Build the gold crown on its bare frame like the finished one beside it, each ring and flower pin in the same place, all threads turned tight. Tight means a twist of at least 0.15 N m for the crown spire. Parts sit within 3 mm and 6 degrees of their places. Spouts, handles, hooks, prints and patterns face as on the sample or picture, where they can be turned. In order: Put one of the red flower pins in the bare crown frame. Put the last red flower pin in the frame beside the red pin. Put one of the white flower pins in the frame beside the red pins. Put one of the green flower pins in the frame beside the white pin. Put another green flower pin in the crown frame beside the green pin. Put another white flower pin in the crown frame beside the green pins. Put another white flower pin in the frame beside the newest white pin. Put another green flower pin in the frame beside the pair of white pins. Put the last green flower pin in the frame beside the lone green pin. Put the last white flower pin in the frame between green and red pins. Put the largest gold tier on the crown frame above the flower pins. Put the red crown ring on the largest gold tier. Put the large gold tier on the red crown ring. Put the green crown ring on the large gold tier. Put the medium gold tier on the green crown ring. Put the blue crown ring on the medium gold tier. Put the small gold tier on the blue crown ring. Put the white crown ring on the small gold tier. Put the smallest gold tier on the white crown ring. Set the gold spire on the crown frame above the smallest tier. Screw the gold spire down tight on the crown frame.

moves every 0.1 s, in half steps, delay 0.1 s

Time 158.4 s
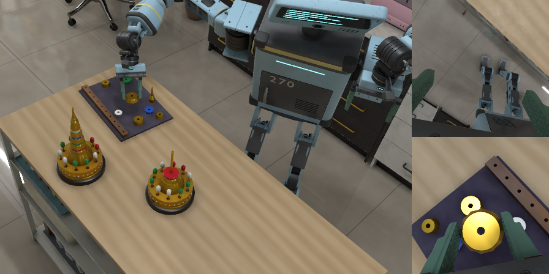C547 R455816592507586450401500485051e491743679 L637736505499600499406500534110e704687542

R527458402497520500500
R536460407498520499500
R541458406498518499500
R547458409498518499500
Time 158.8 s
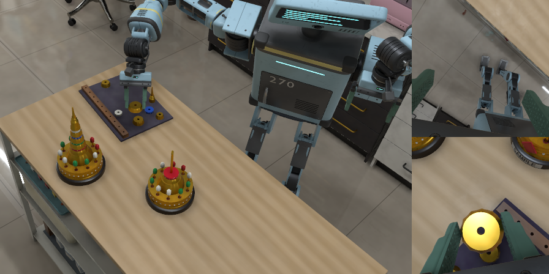C547 R460807571501586449400500499051e483741669 L637736505499600499406500534110e704688542

R549460413498518499500
R550458411497518500500
R550458411497518500500
R550460411500518500500
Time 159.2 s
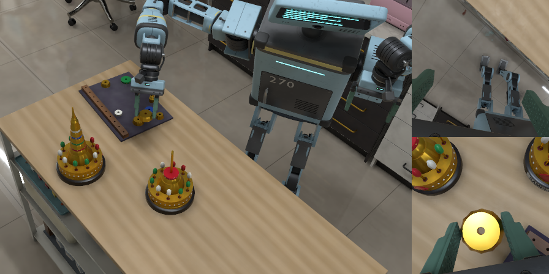C547 R471798551494585448401500512051e474747656 L637736505499600499406500534110e704688542

R551460410500518500500
R550460411498518499500e475540376
R550458411497518500500
R550458411499518502500
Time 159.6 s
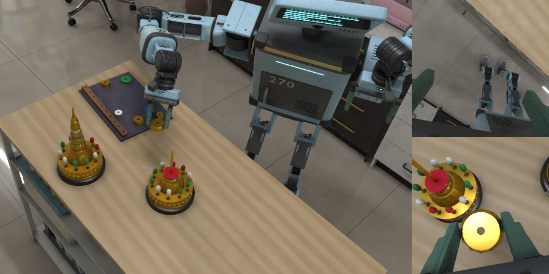C547 R482789531487585449403501526051e467757631 L637736505500600499406500534110e704688542

R550462411500518500500
R544466409499516502500
R533472410499514502500
R512488428
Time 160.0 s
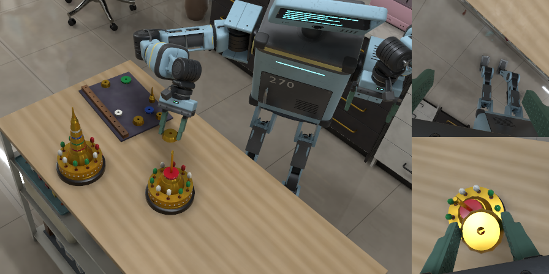C547 R493781511480585451408500538051e469761602 L637736505499600499406500534110e704688542

R496502452
R493506478
hold
R500500500500500500500
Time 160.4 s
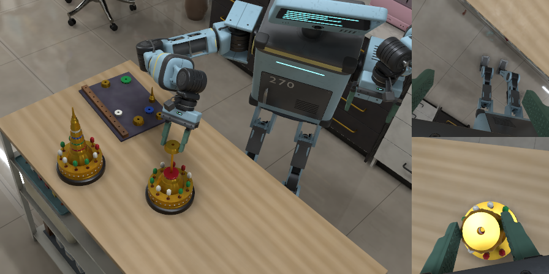C547 R494780500478585451409500542051e473761590 L637736505499600499406500534110e704688542

R500500500
R500502500
R500508500499500502500
R503512500
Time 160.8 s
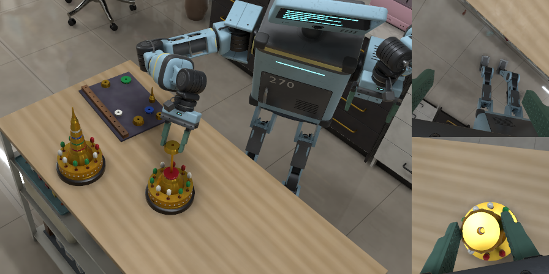C547 R494780500478585451409500542051e473761590 L637736505499600499406500534110e704688542

R503518500
R500520500
R500514500
hold
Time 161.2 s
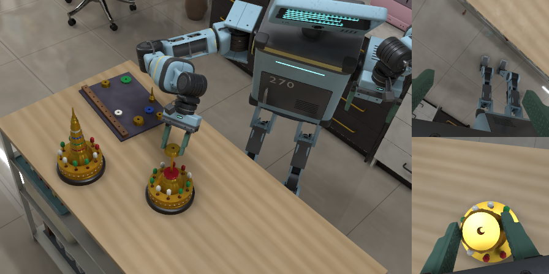C547 R494784500477584451409500542051e472763591 L637736505499600499406500534110e704688542

hold
R500504500
R499510502
R499514502
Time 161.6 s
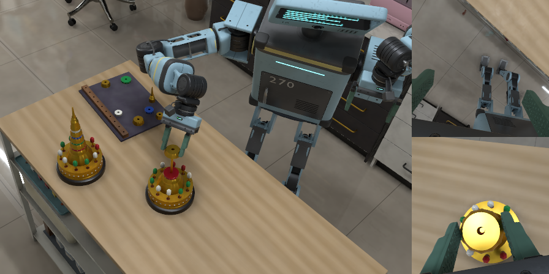C547 R494785500477584451409500542051e472763591 L637736505499600499406500534110e704688542

R500518500
R500528500504500498500
R498540499510500495500e503506497
R500554497e502512501
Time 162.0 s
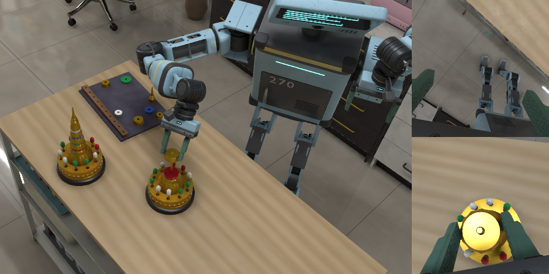C547 R494791500478585453409500542051e472765591 L637736505499600499406500534110e704688542

R500564500e501520508
R500568500
R500560500
R500546500
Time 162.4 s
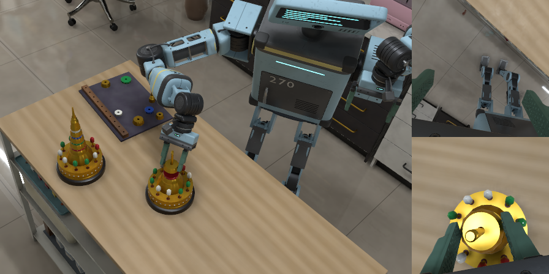C547 R494804500479587455409500542051e473769593 L637736505499600499406500534110e704688542

R500528500
R500512500
hold
hold
R500504500501500498512
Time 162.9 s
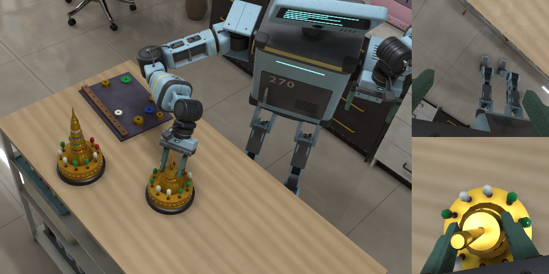C547 R494809500479586454409500542051e473772593 L637736505499600499406500534110e704688542

hold
R500502500
hold
hold
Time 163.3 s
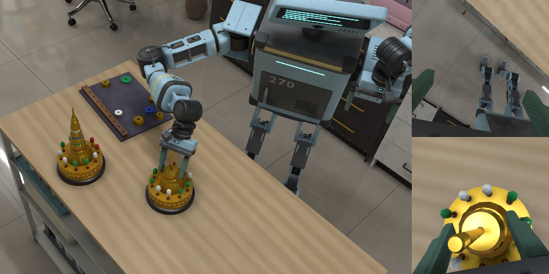C547 R494810500480587455409500542063e473772593 L637736505499600500406500534110e704688542

hold
R503484508
R506468521
R504456548500498500500
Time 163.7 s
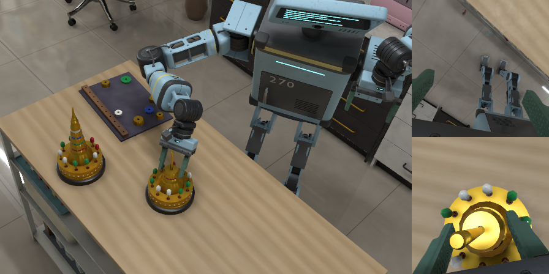C547 R494808500479587455409500542063e473771594 L637736505499600499406500534110e704688542

R497460574500494500494
R481480589500490500500
R469508597500488500500
R463520598500488500500
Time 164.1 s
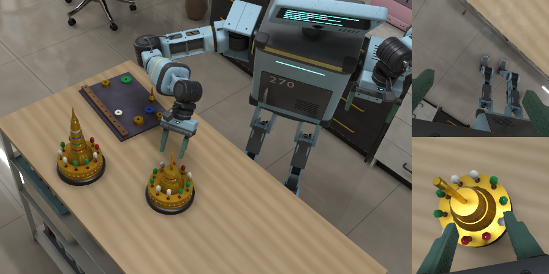C547 R493801515481587454407500538057e469767607 L637736505499600499406500534110e704688542

R462522599501488498500
R463520598501488498500
R462520599500488500500
R462520599500488500500
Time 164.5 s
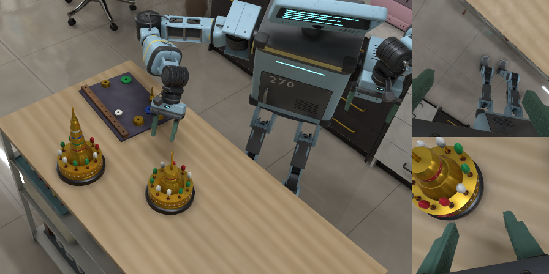C547 R484805536485587452404500529057e468758635 L637736505499600500406500534110e704688542

R463520598500488500500
R463520598500488500500e550440598
R462520599500488500500e556444588
R463520598500488500500e557450575
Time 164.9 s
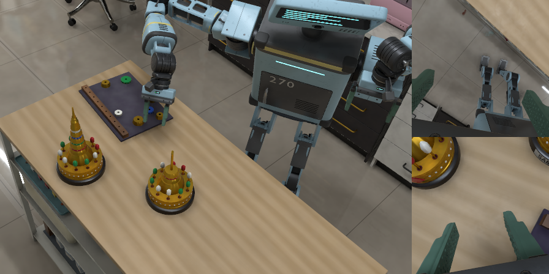C547 R476810558490587451402500520057e476744659 L637736505499600499406500534110e704688542

R462522599501488498500e556456564
R461520598500486500500e555466555
R462520599500486500500e552480550
R463520598502486501500e549498550
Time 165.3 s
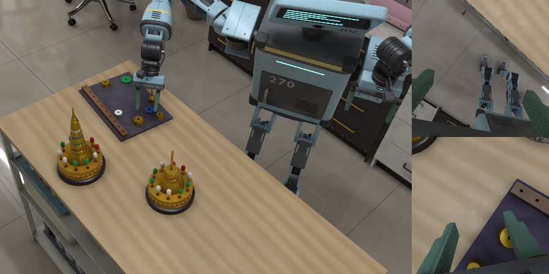C547 R468814580495587450401500511057e489734674 L637736505499600500406500534110e704688541

R462520599502486501500e546514548
R463522598500486500500e544524543
R463520598500486500500e540530540
R465520596502486501500e535532533
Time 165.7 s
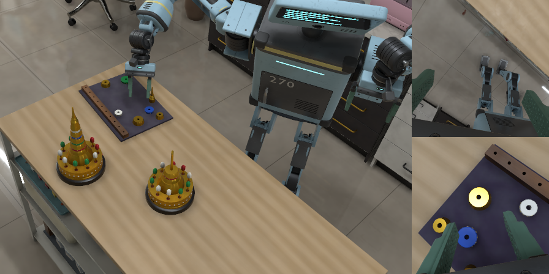C547 R459818602500586450400500501057e499736685 L637736505499600499406500534110e704688542

R463520598502488501500e529530525
R463522598502488501500e521532518
R462520599502486501500e514532515
R463520598500486500500e506532508
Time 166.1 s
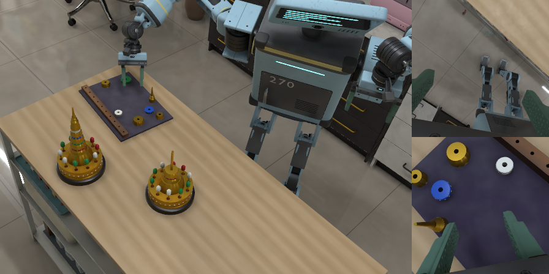C547 R451823623504586450400500492057e506744691 L637736505499600500406500534110e704688542

R464520593500488500500e500528503
R473516572502490501500e496522499
R482508545502494501500
R492504522
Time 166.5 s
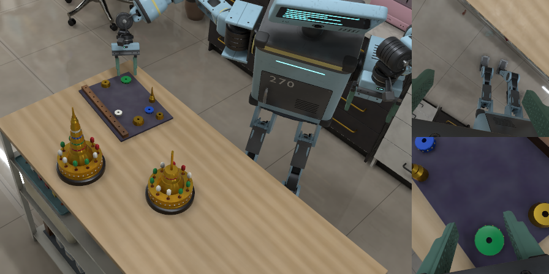C547 R444827643509586450402500483057e507750692 L637736505499600499406500534110e704687542

R496502507
hold
hold
R500510500
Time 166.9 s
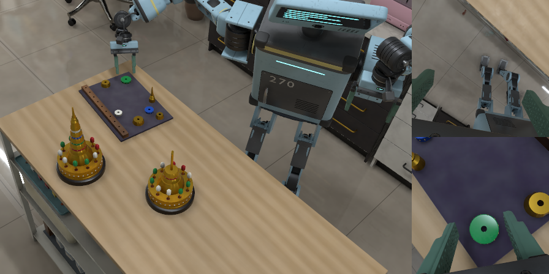C547 R443827646509586451402500482057e506751692 L637736505499600499406500534110e704687542

R500522500
R500536500500498500500
R500542500
R500534500
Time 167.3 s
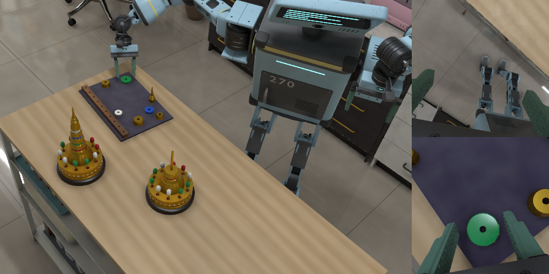C547 R443833646510586451402500481057e505753691 L637736505499600499406500534110e704687542

R500522500
R500510500
hold
hold
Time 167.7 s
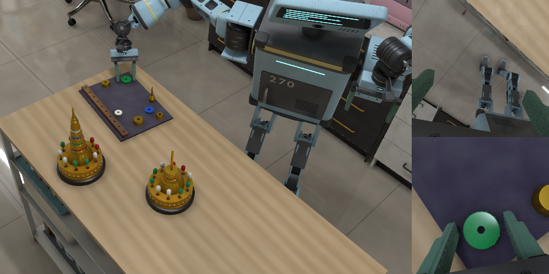C547 R443837646510586451402500481057e504755691 L637736505499600499406500534110e704687542

R500500500503500500460
R500500500501500498460
R501500498500500500460
R500500500500500500460
R500500500500500500490
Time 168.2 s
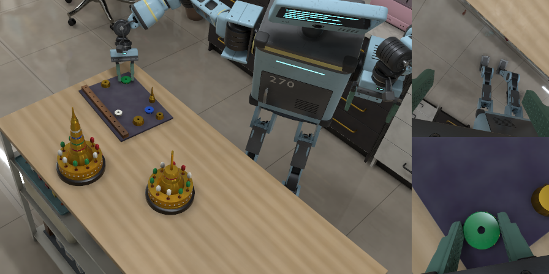C547 R443837645510587451402500481043e504755690 L637736505499600499406500534110e704687542

R500500500500500500490
R500500500500500500490
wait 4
R501482498
R504464493500502500500
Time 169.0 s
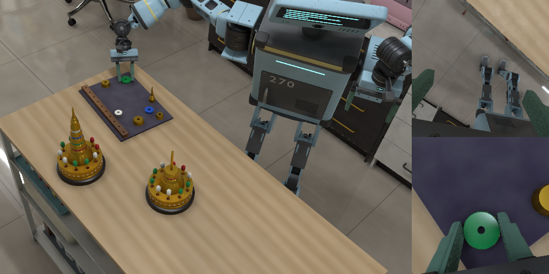C547 R443837645510587451402500481043e503755690 L637736505499600499406500534110e704687542

R515454468500504500500
R524448439497508500500e516470509
R531454418497510500500e512470505
R533462410498512499500e504468498
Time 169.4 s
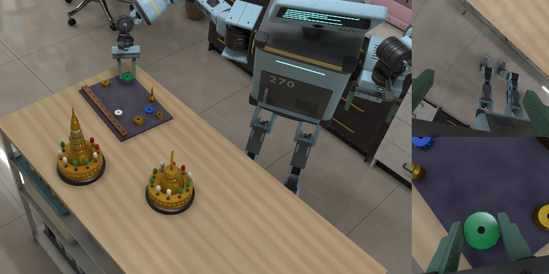C547 R446828638508587451401500484043e506749692 L637736505499600499406500534110e704687542

R536464407498512499500e495468493
R536466407497512500500
R536466407497512500500
R534466408498512499500
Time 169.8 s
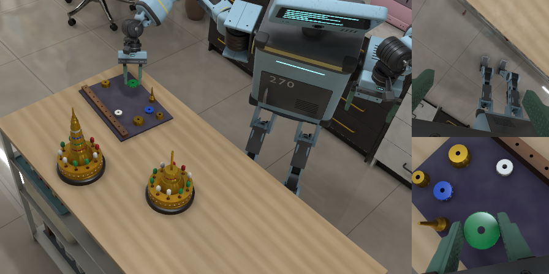C547 R453819618503586450400500493043e506741691 L637736505499600499406500534110e704687542

R534464408498512499500
R536466407498512499500e471470470
R536466409498512499500
R534466408497512500500
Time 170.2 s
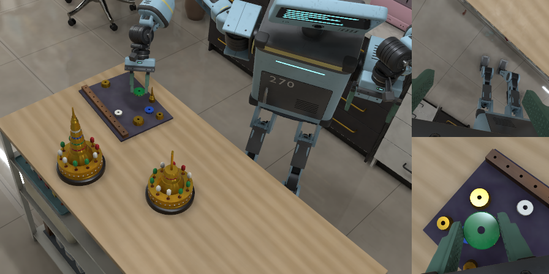C547 R461812598499586449400500502043e500733684 L637736505500600499406500534110e704687542

R534466408497512500500
R536466407498512499500e455494454
R536464407498512499500e451512453
R534464408498514499500e446526449
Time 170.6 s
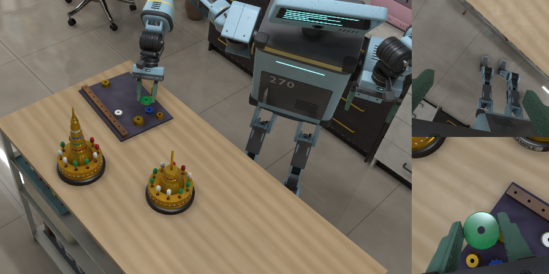C547 R469805577494586449401500511043e491729674 L637736505499600499406500534110e704688542

R534466408498514499500
R534468408497512500500
R536466407497512500500
R536464407498512499500
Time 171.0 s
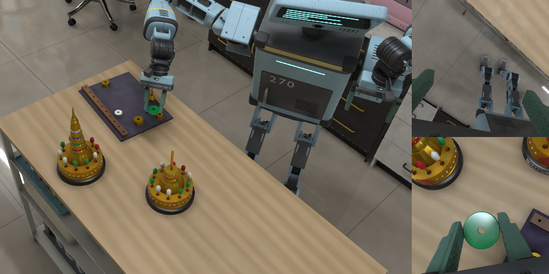C547 R477797557489585448402500520043e479737661 L637736505499600499406500534110e704687542

R534464408500512500500
R536466407499512502500
R536466407499512502500
R536466407499512502500e496568351
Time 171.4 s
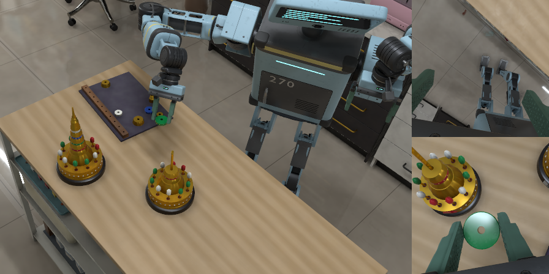C547 R485789537485584449404500529043e468758636 L637736505499600499406500534110e704687542

R537466408499512502500
R536466407499512502500
R528472406499510502500
R519482408500508500500
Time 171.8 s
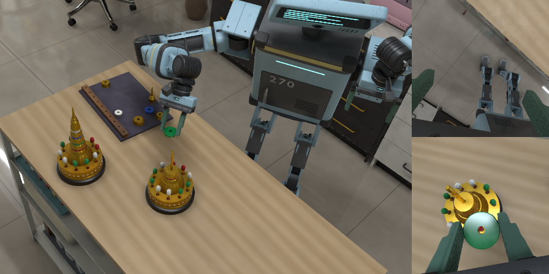C547 R492782516479584450408500538043e470769604 L637736505499600499406500534110e704687542

R505496430500506500500
R492504457
R491506479
hold
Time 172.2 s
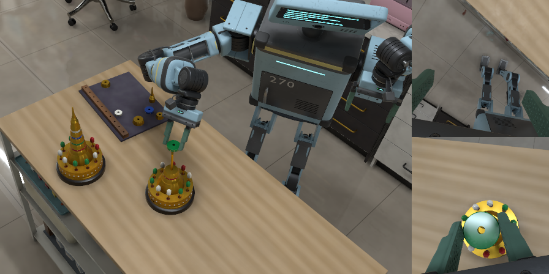C547 R494780501477584451409500542043e475770588 L637736505499600499406500534110e704687542

hold
hold
R502506501499500502500
R502512501
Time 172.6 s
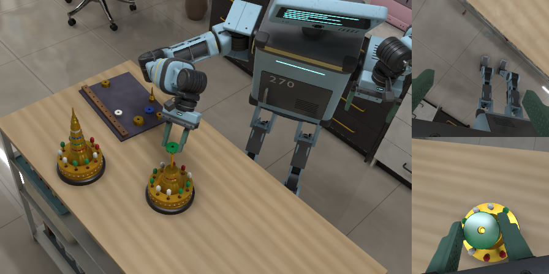C547 R494780500477584450409500542043e475770587 L637736505499600499406500534110e704687542

R502518501
R500520500
R500514500
hold
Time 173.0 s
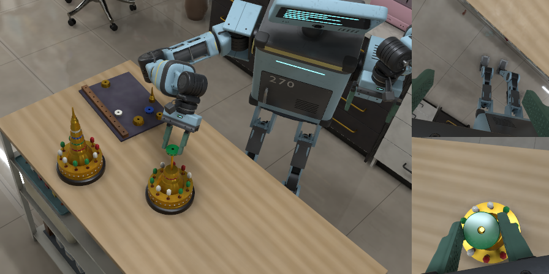C547 R494784500476583450409500542043e475772589 L637736505499600499406500534110e704687542

hold
R500504500
R500512503
R500516503
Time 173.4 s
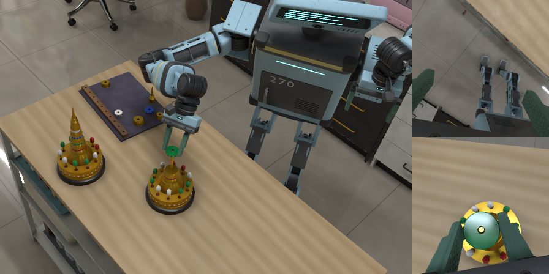C547 R494785500476583450409500542043e475772589 L637736505499600499406500534110e704687542

R500518503
R500534500505500497500
R500552500511500494500
R500566500510500495500
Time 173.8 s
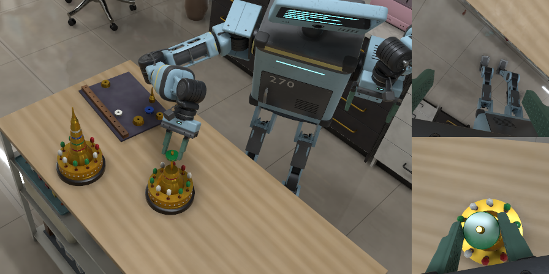C547 R494791500478585452409500542043e475774590 L637736505499600499406500534110e704687542

R500568500
R500556500
R500536500
R500516500
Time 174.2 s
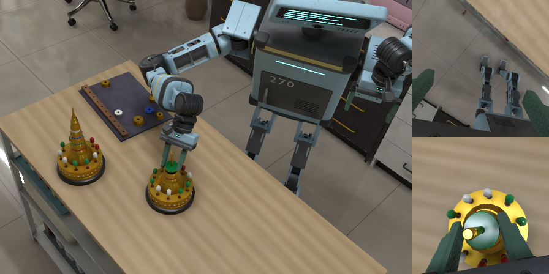C547 R494804500479586454409500542043e476779592 L637736505499600499406500534110e704687542

hold
R500502500
hold
R500502500500500500511
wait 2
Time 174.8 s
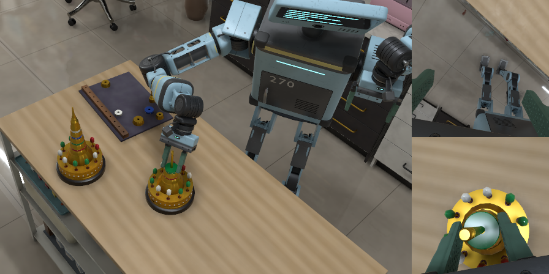C547 R494805500479586454409500542048e476780592 L637736505499600499406500534110e704687542

hold
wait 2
R503484508
R506468521
R501460548
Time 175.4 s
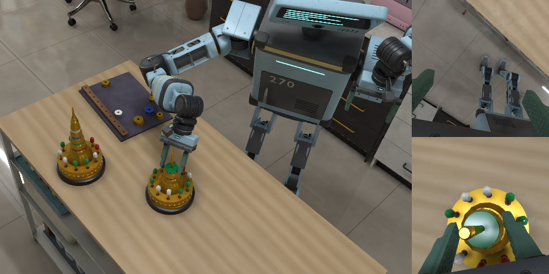C547 R494804501479586454409500542054e476780593 L637736505499600499406500534110e704687542

R493466573500498500505
R477494585
R464524591501500498500e473472608
R459536591e478460621
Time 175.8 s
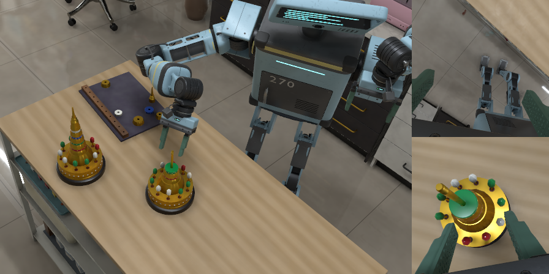C547 R492799515479586454409500542059e471775605 L637736505499600499406500534110e704687542

R459538591
R459536591
R459540594
R459538591
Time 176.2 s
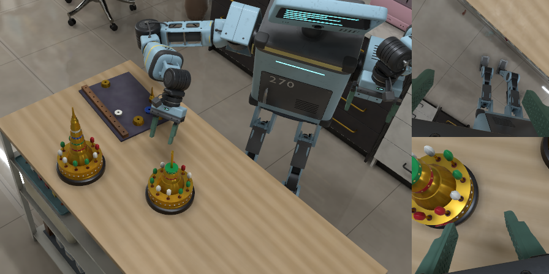C547 R483807535479586454409500542059e468764632 L637736505499600499406500534110e704688542

R459538591
R460536590
R459536591
R457536590e538430551
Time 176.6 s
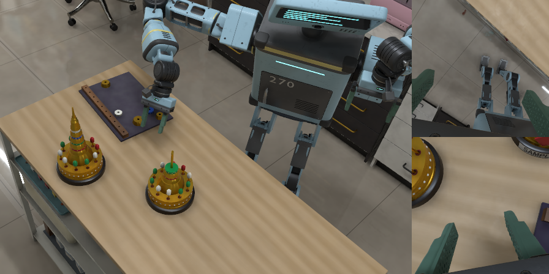C547 R474815555479586454409500541059e473743652 L637736505499600499406500534110e704688542

R458538588
R460538587
R461534585500498500500
R471526567
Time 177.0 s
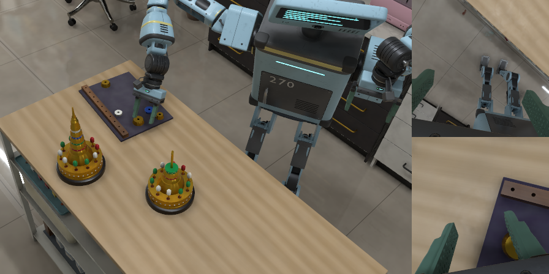C547 R464823574479586454409500541059e481730661 L637736505499600499406500534110e704688542

R482518542
R492510519
hold
R500500500
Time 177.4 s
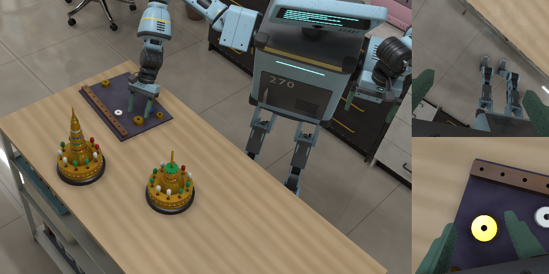C547 R460827585480586454409500540059e484726663 L637736505499600499406500534110e704688542

hold
R500502500
R498510499
R498522496
R498534496
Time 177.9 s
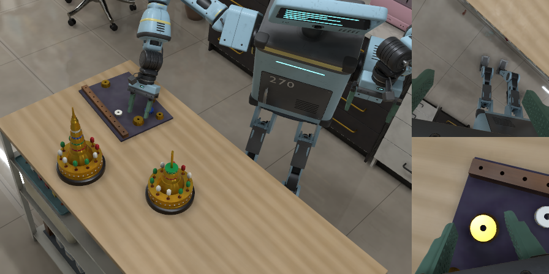C547 R460829585480587454409500540059e483726663 L637736505499600499406500534110e704688542

R498540499
R500534500
R502522501
R500510500
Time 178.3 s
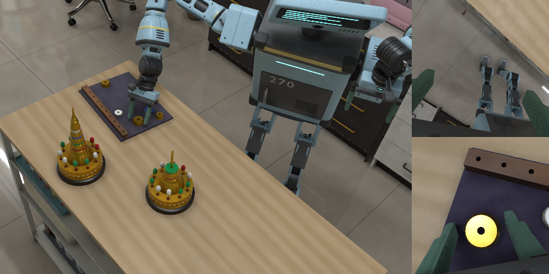C547 R459836584480586454409500540059e480734663 L637736505499600499406500534110e704688542

R500502500
hold
R500500500500500500460
R500500500500500500460
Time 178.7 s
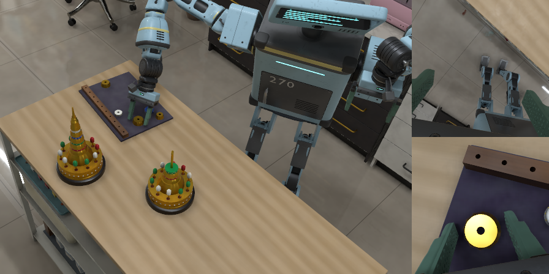C547 R459837584480587454409500541057e480735662 L637736505499600499406500534110e704688542

R500500500500500500460
R500500500500500500490
R500500500500500500490
R500500500500500500490
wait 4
R501482498
R502460494
